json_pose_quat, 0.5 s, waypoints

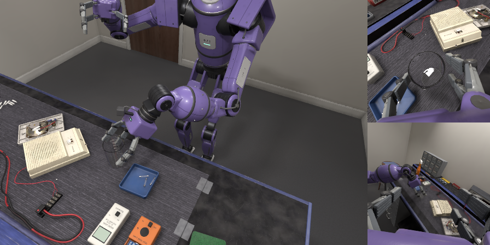R 488 -258 340, 76 59 -26, 64 -75 16, 128. L 767 -47 58, 55 -42 -72, -61 -79 0, 94. Camera 1107 347 681, -65 -28 -70, -44 90 5
{"right": {"position": [0.488, -0.258, 0.340], "rotation": [0.148, -0.726, -0.320, -0.590], "gripper": 0.128}, "left": {"position": [0.767, -0.047, 0.058], "rotation": [0.120, 0.877, -0.298, 0.357], "gripper": 0.094}}

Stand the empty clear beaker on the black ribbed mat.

{"right": {"position": [0.487, -0.258, 0.340]}, "left": {"position": [0.726, -0.016, 0.132], "rotation": [0.134, 0.860, -0.291, 0.398], "gripper": 0.110}}
